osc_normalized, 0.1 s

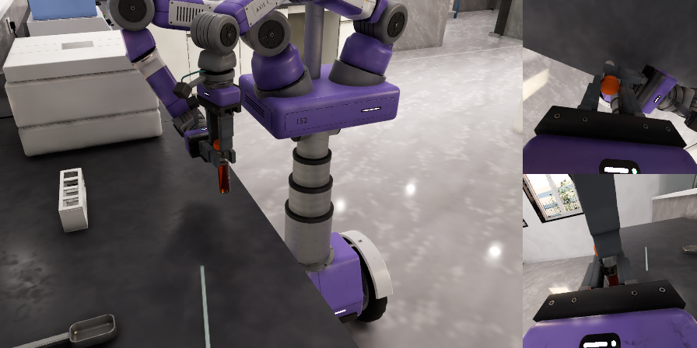R 273 -366 156, 100 10 0, 10 -100 -1, 26. L 267 -369 195, 0 0 -100, -97 -25 0, 33. Camera 1088 -599 588, -81 32 -49, 37 93 -1

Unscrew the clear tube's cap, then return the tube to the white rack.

[0.000, 0.000, 0.000, 0.000, 0.000, 0.000, 1.00, 0.000, 0.000, 0.000, 0.000, 0.000, 0.000, 1.00]
